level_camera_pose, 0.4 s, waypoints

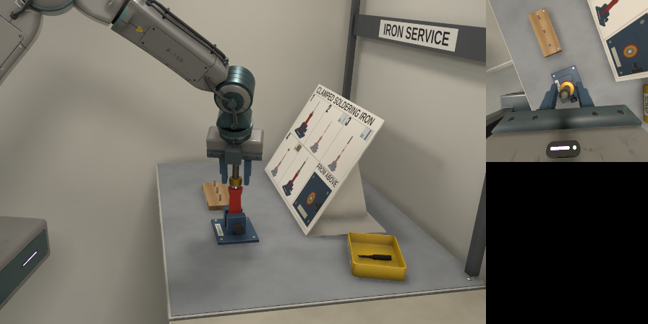R -4 372 949, 3 92 38, 100 1 -9, 36. Camera 504, 1 33 94, 100 -3 0
R499593487503592538600501491036

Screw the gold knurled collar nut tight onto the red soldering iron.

R500593487470592525564500576036
